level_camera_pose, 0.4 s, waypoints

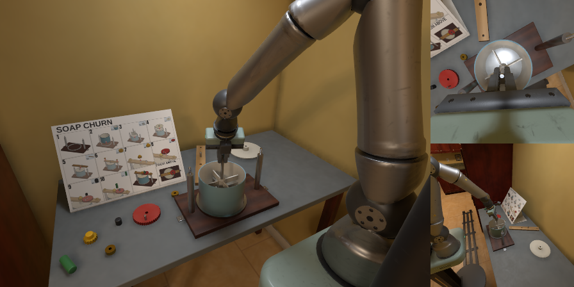R 29 405 653, -2 94 34, 100 0 7, 9. Camera 1401, 1 47 88, 100 -1 0
R507601413498594534600500507009

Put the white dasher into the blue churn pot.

R507603413498594534600500507000
